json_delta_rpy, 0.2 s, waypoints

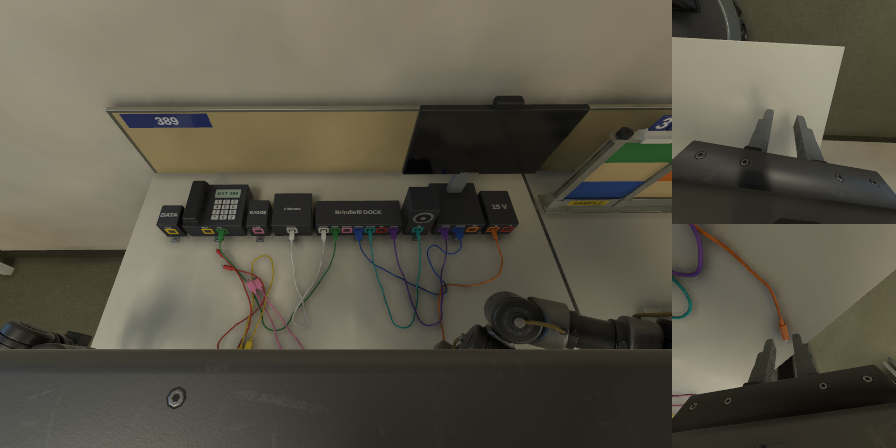R 163 -239 51, -13 10 -99, -59 -81 0, 24. L 195 530 76, 0 0 -100, 17 99 0, 30. Base. Head 0 60. Camera 117 0 829, 50 0 -87, 0 -100 0

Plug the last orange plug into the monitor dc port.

{"right": {"position": {"x": -0.9, "y": -0.4, "z": -24.0}, "rotation": {"roll": 0.0, "pitch": 0.2, "yaw": -0.3}}, "left": {"position": {"x": 0.5, "y": -0.1, "z": 0.3}, "rotation": {"roll": -0.2, "pitch": -0.3, "yaw": 0.6}}, "base": {"forward": -0.1, "left": 0.0, "turn_left": 0.0}, "head": {"pan": 0.0, "tilt": -0.1}}
